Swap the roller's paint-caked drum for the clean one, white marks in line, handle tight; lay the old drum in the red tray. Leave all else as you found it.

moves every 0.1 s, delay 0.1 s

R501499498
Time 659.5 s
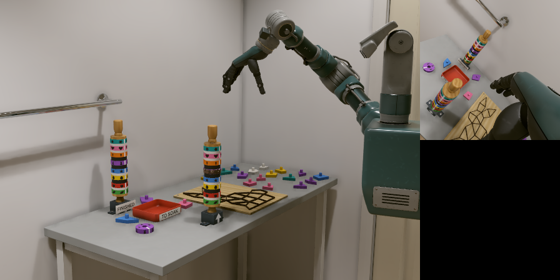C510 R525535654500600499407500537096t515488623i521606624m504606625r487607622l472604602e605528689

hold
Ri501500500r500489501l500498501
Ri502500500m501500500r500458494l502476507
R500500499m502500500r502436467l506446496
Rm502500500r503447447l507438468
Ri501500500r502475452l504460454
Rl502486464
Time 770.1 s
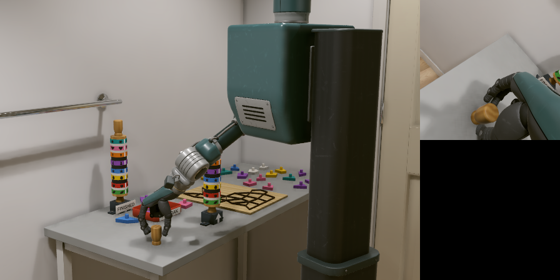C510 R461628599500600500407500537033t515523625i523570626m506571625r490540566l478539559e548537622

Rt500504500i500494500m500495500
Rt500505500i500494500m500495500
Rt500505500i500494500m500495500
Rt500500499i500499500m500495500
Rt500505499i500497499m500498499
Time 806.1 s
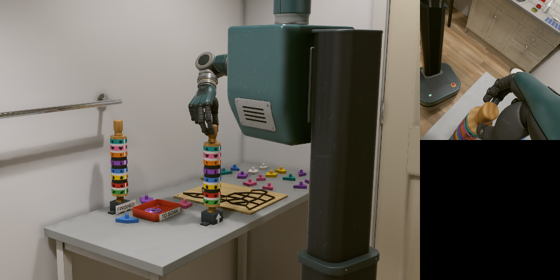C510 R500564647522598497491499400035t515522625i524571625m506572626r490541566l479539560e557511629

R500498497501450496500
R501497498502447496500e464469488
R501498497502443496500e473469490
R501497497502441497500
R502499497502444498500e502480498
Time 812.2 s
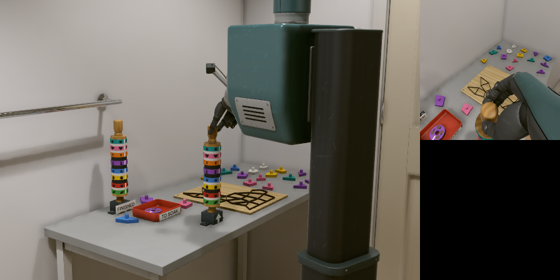C510 R500564646447582522540500592020t512530624i524563625m504568626r490543556l478542551e591502628

R503499496500515499500t510537482i496483492m501478490
Rt509535484i495484493m501479491
R505498495500502500500t498527488i496488495m501481492
Rt496526488
Rt496521491i499490496m500485494
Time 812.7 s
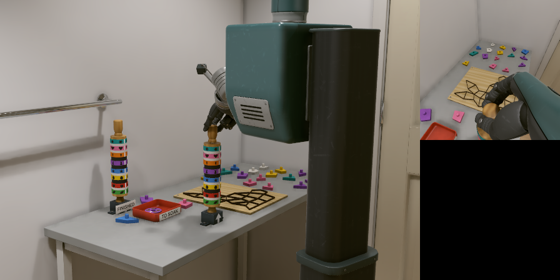C510 R499564647452582531554500584013t524534623i523559624m505566625r490543556l478542551e585502629

Rt499508498i500497499m500495499
R505497494t501500500i500501500m500501500
Rt500499500
R504496495t499499499i499501499m500502499
R502491497t498500499i500499499m500502500
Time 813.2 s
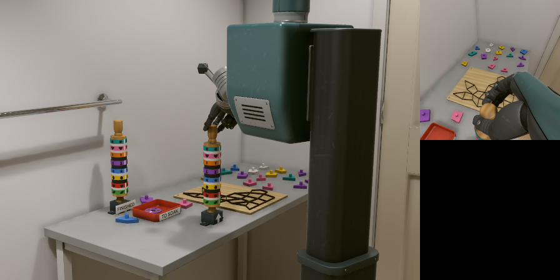C510 R501564646452582532555500583023t526529624i523565625m505568625r490543556l478542551e585502629

R500484498t497497499i500502499m500506500r500499501l500499501
R500471498499499499500t493490500i500510500m500510500r500499502
R501463497499496498500t491482500i500519500m500515500r500498506l500499504
R503465495497488494500t493480501i500521501m501517500r500499504l500499504e521481493
R505474491495479489500t496485500i500515500m501513500r500498507l501499506e527484491
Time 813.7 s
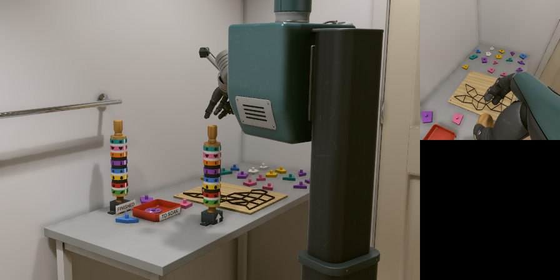C510 R502548645455586523545500590061t516510624i524585625m506586625r490541561l478540555e591495627

R508480488494470485500i500507500m501506500e530488488
R509484486494465481500r500499505l501499504e530490488
R509485484497463480500r500500502l500500502e524492489
R507485483500463480500
R507486483502464480500l500500501
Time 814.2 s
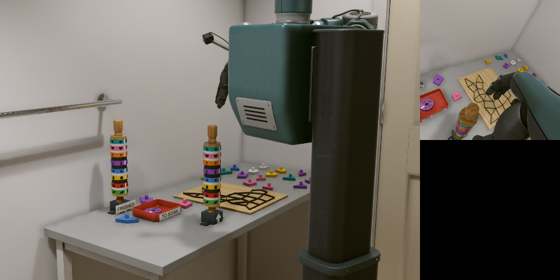C510 R507541637478597498489499599070t515504624i524589625m506590625r490540566l479539559e603490622

R507488483504466482500
R506491487504474487500
R504494491504484492500
R501496495502493496500
hold
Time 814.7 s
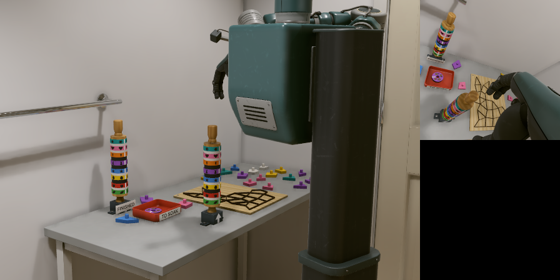C510 R510537632499600500451500587070t515504624i524589625m506590625r490540566l479539560e606488620

hold
R500500499500500500500
hold
hold
hold
hold
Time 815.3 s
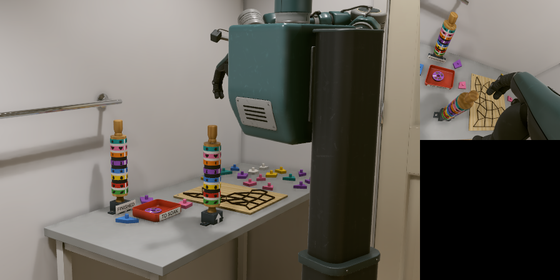C510 R510537632500600500451500587070t515504624i524589625m506590625r490540566l479539560e606488620

R499500497
hold
hold
hold
hold
hold
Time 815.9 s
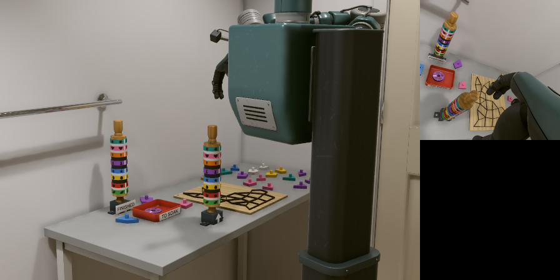C510 R510537632500600500451500587070t515504624i524589625m506590625r490540566l479539560e606488620

hold
hold
hold
hold
hold
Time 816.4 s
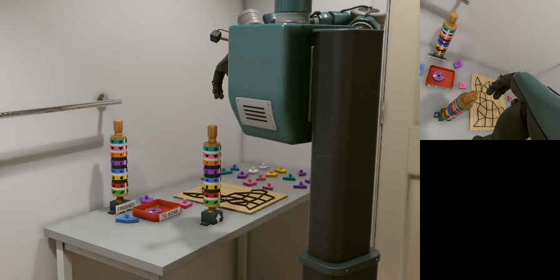C510 R510537632500600500451500587070t515504624i524589625m506590625r490540566l479539560e606488620

done
